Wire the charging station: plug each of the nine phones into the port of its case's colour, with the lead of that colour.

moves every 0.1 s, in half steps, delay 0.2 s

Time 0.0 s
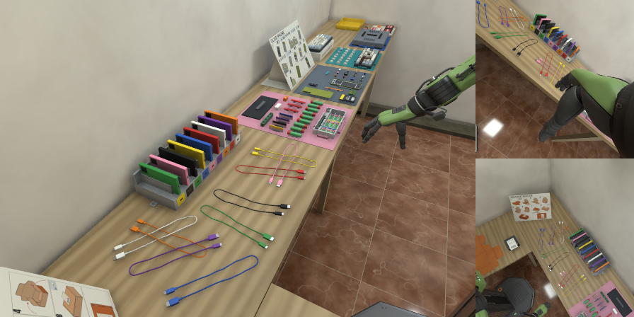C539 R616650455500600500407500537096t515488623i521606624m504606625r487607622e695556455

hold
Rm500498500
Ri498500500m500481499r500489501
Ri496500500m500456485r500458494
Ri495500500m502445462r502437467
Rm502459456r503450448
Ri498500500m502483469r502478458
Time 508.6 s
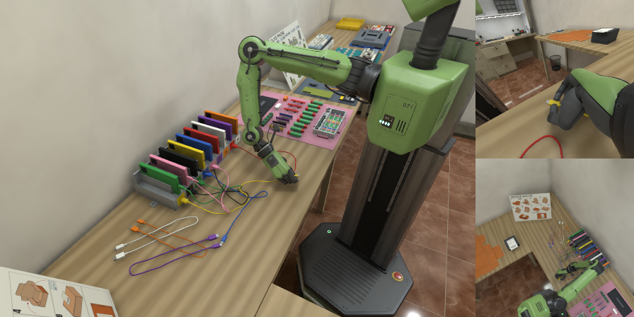C539 R546689456564577510517499401002t518533606i519556608m507545566r490542559e510591509

Rt501505498i502492496m500501498r500501498
Rm500501498r500501498
Ri501492496m500501498
hold
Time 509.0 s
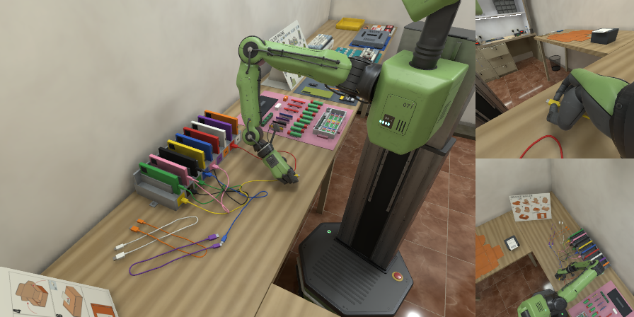C539 R546689456564577510517499401002t519533606i519556608m507545565r490543557e510591509

hold
hold
R490494494496492505500
R476486491491482512500
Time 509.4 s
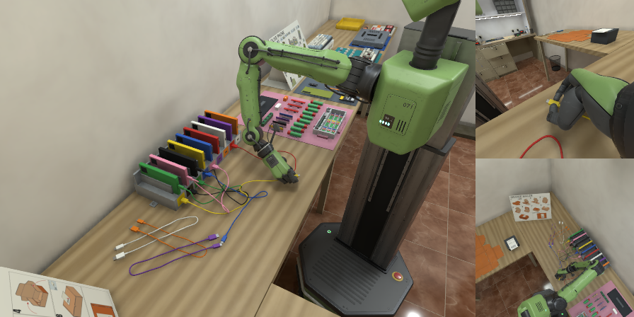C539 R546689456564577510517498401002t519533607i519556608m507545563r490543556e510591509

R462476483485472518500
R453470477481466523500
R447466473476462526500
R441464472471462526500
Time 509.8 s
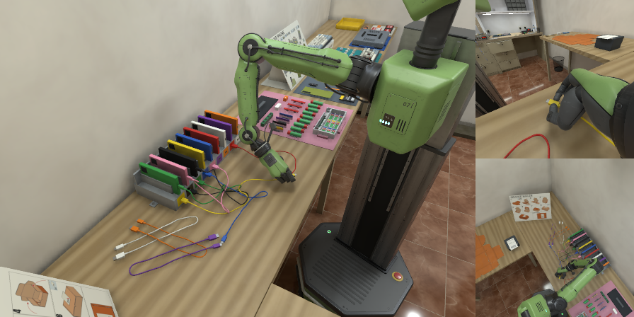C539 R540686453554583512531493405002t519533607i519556608m507545563r490543556e509585502

R441464472468466528500
R442464474465470530500t499505497
R445462475463474531500i501493496
R446464476461476533500
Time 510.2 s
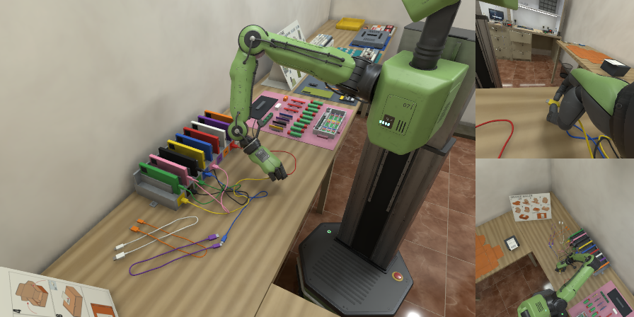C539 R526678446531595503559483421002t519533607i519556608m507545563r490543556e510578499

R446466476461478533500
R446468476459480534500
R447468478460482535500
R450470479462482537500
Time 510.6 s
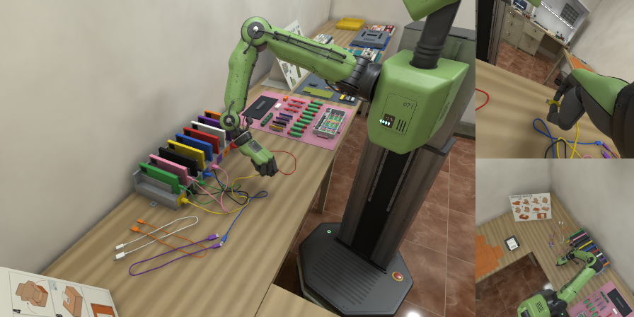C539 R515672441513598482573479435002t519533607i518556608m507545563r490543556e512575504

R453470479464482538500
R456474477466484541500
R461490470475496543500
R471508464484508547500
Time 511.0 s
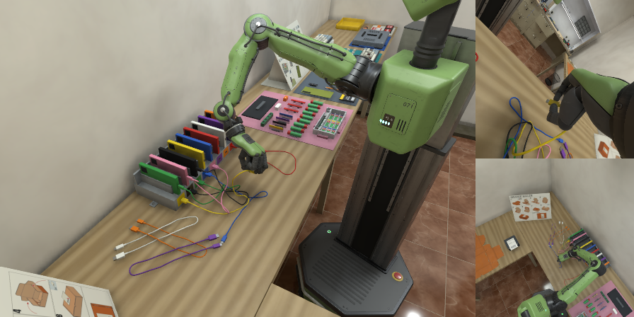C539 R504665436491590457586485451002t519533607i518556608m507545563r490543556e514576510

R479518461493518546500
R485518467498526548500t500506497i502491495
R487510475501530548500t500508496i502490494
R490500487501530548500t500509495i502489493
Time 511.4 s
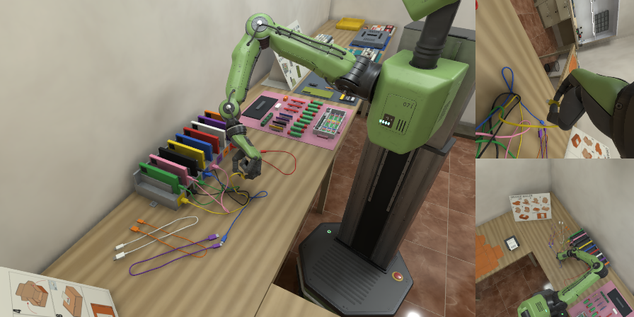C539 R497666429461577450584508446002t519533607i518556608m507545563r490543556e515576512

R493492500503530547500t500510494i503488492
R493482511505530548500t500509495i502489493
R493470520507528547500t500505497i501492495m500500499r500500499
R493460527508522549500t499504498i501493496
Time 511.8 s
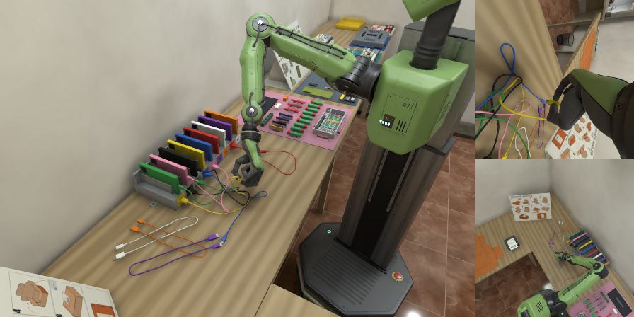C539 R494665427428559463563534431002t519533607i519556608m507545563r490543556e515576513

R482462517512502547500i501493496
R470468501516480542500t499506497i501492495
R464476491521468539500t500504497i502493495
R466482490524466537500
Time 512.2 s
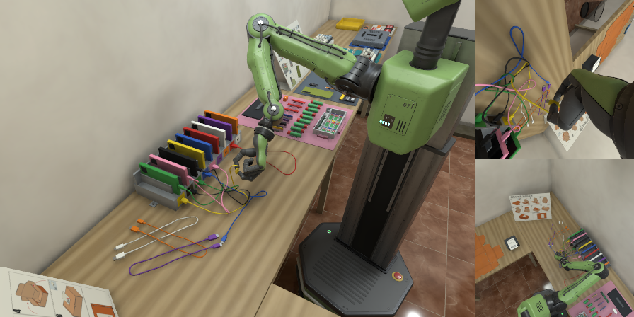C539 R491657431410533472543557430002t519533607i519556608m507545562r490543555e516577515

R472486489526466536500i501493496
R476488491527468537500
R480490493527470537500
R483492494529470536500
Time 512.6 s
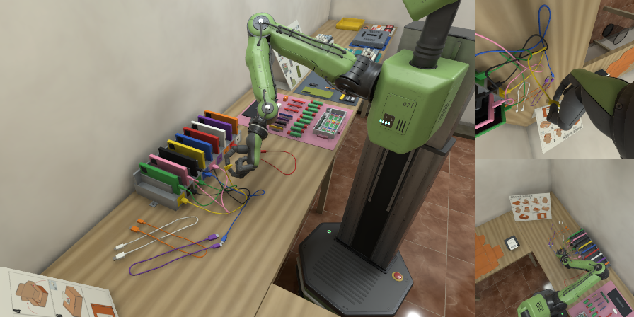C539 R484653428412516455540578451002t519533607i519556608m507545562r490543555e516576515

R488494496531472537500
R492496498531474537500t499506497
R495500499528476535500
R496502500525480530500
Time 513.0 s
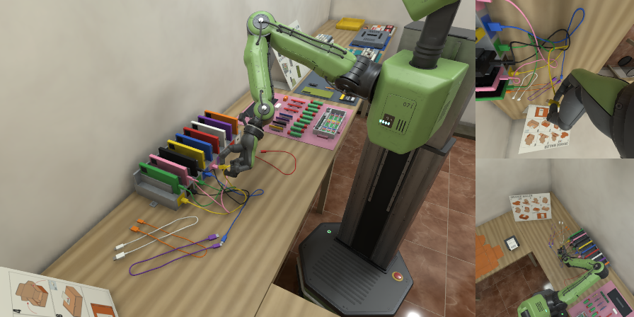C539 R481651427422504438521596480002t519533607i519556608m507545562r490543555e516574512

R499502503521484523500
R503500501516488516500
R503500501510494508500
hold
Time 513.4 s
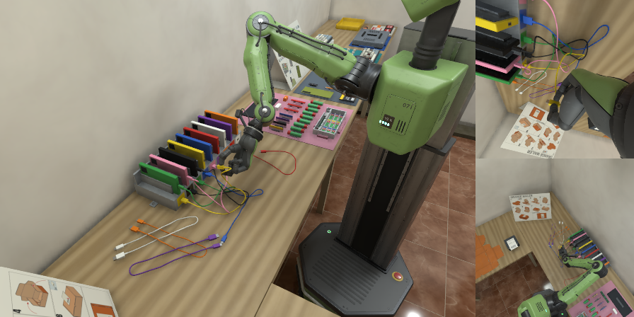C539 R481651427429501429507600495002t519533607i518556608m507545562r490543555e515574511

R500500500
R500500500500500500500
B500500499
B500500489
B500500471
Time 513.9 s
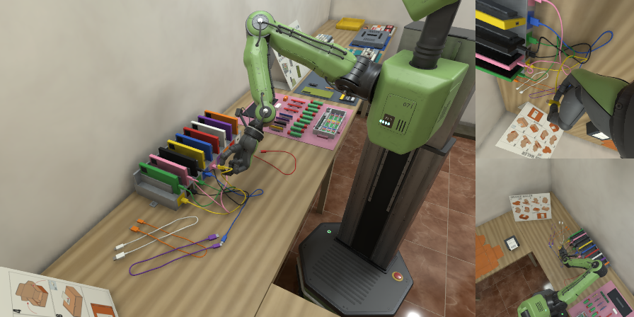C539 R481651427430502428504600498002t519533607i518556608m507545562r490543555e515574510

R501500502 B500500452
R500500504 B500500442
B500500442
B500500452
